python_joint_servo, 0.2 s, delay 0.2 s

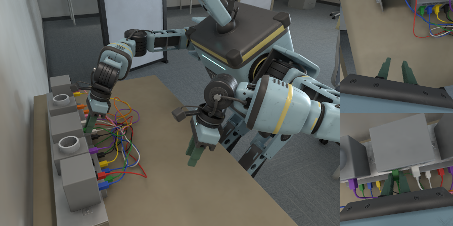R joints 125 4 -96 64 74 -75 64, 675 6 136, 43 0 -90, 0 -100 -1, 16. L joints 149 79 -106 125 95 -82 26, 448 352 198, 27 -11 -96, -35 -94 1, 32. Torso joints 362. Base. Camera 720 828 680, -34 -78 -53, -91 40 0
right.servo_j([2.176, 0.069, -1.671, 1.123, 1.283, -1.302, 1.119])
right.gripper.move(0.016)
left.servo_j([2.602, 1.376, -1.842, 2.175, 1.654, -1.424, 0.448])
left.gripper.move(0.032)
torso.move(0.362)
base.move(0.000, 0.000, 0.000)

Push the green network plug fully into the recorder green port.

right.servo_j([2.176, 0.074, -1.672, 1.136, 1.279, -1.301, 1.127])
right.gripper.move(0.032)
left.servo_j([2.603, 1.376, -1.842, 2.176, 1.654, -1.425, 0.449])
